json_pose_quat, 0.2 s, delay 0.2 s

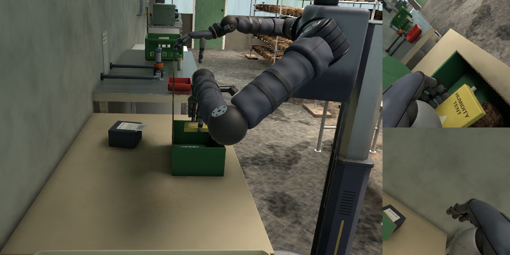R 546 -316 1153, 38 19 -91, 86 29 42, 96, tips 15 -12 123, 21 106 124, 4 106 125, -13 107 122, -28 104 102. L 415 18 964, 10 -3 -99, -18 98 -5, 51, tips 15 -8 125, 21 -73 125, 4 -74 125, -12 -73 121, -27 -87 110. Base. Camera 196 1180 1406, 20 -91 -36, -97 -23 4
{"right": {"position": [0.546, -0.316, 1.153], "rotation": [0.102, 0.566, 0.796, 0.189], "gripper": 0.096, "thumb": [0.015, -0.012, 0.123], "index": [0.021, 0.106, 0.124], "middle": [0.004, 0.106, 0.125], "ring": [-0.013, 0.107, 0.122], "little": [-0.028, 0.104, 0.102]}, "left": {"position": [0.415, 0.018, 0.964], "rotation": [0.048, -0.092, 0.994, -0.022], "gripper": 0.051, "thumb": [0.015, -0.008, 0.125], "index": [0.021, -0.073, 0.125], "middle": [0.004, -0.074, 0.125], "ring": [-0.012, -0.073, 0.121], "little": [-0.027, -0.087, 0.110]}, "base": [0.000, 0.000, 0.000]}

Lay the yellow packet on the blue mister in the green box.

{"right": {"rotation": [0.102, 0.566, 0.796, 0.190]}, "left": {"position": [0.445, -0.059, 0.918], "rotation": [0.052, -0.133, 0.990, -0.008], "gripper": 0.036, "thumb": [0.015, -0.023, 0.124], "index": [0.021, -0.064, 0.123], "middle": [0.004, -0.070, 0.124], "ring": [-0.012, -0.071, 0.121], "little": [-0.028, -0.090, 0.109]}}
